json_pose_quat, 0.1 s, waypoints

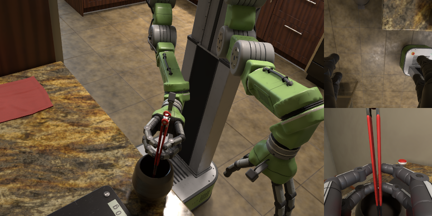R 510 389 172, 77 64 0, 64 -77 0, 6, tips 18 -12 141, 18 10 141, -18 11 141, -18 -10 141. L 400 613 184, 0 0 -100, 0 -100 0, 126, tips 18 74 147, 18 -74 147, -18 -74 147, -18 74 147. Camera 879 760 773, -52 -54 -66, -79 61 12
{"right": {"position": [0.510, 0.389, 0.172], "rotation": [0.242, -0.665, -0.242, -0.663], "gripper": 0.006, "thumb": [0.018, -0.012, 0.141], "index": [0.018, 0.010, 0.141], "middle": [-0.018, 0.011, 0.141], "ring": [-0.018, -0.010, 0.141]}, "left": {"position": [0.400, 0.613, 0.184], "rotation": [0.001, -1.000, 0.001, 0.001], "gripper": 0.126, "thumb": [0.018, 0.074, 0.147], "index": [0.018, -0.074, 0.147], "middle": [-0.018, -0.074, 0.147], "ring": [-0.018, 0.074, 0.147]}}

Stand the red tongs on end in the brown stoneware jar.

{"right": {"position": [0.510, 0.388, 0.170], "rotation": [0.240, -0.667, -0.240, -0.663], "gripper": 0.000, "thumb": [0.018, 0.008, 0.130], "index": [0.018, -0.019, 0.122], "middle": [-0.018, -0.014, 0.127], "ring": [-0.018, 0.014, 0.128]}, "left": {"position": [0.400, 0.612, 0.185], "rotation": [0.001, -1.000, 0.001, 0.000]}}
